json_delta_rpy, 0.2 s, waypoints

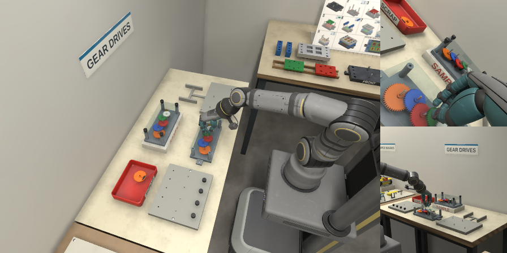R 447 -6 74, 0 0 -100, 100 4 0, 1, tips 13 31 104, 20 46 105, 5 45 105. Base. Camera 317 586 791, 21 -62 -75, -95 -31 -1

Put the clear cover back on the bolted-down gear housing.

{"arm": {"position": {"x": 0.5, "y": 0.1, "z": -6.2}, "rotation": {"roll": 0.0, "pitch": 0.0, "yaw": 0.7}, "grip": 0.00, "thumb": {"thumb_x": 0.5, "thumb_y": 12.2, "thumb_z": -4.1}, "index": {"index_x": -1.5, "index_y": -5.2, "index_z": -2.3}, "middle": {"middle_x": -0.4, "middle_y": -6.4, "middle_z": -3.1}}}
